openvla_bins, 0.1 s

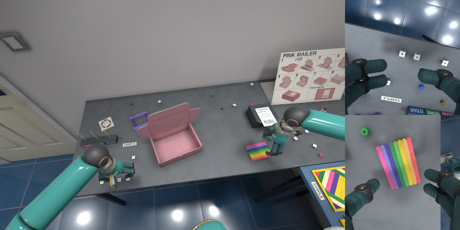R 443 136 780, 6 56 83, 1 83 -56, 63, tips 0 -42 146, 12 38 147, -12 38 147. L -215 254 696, 5 56 82, -96 26 -12, 38, tips 0 28 130, 12 -27 130, -12 -27 131. Base. Camera 848, -5 -56 -83

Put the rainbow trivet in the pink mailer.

135 125 129 128 123 119 198 128 128 128 128 128 128 128 128 128 128 128 128 128 128 128 77 128 128 128 128 128 128 128 128 128 128 128 128
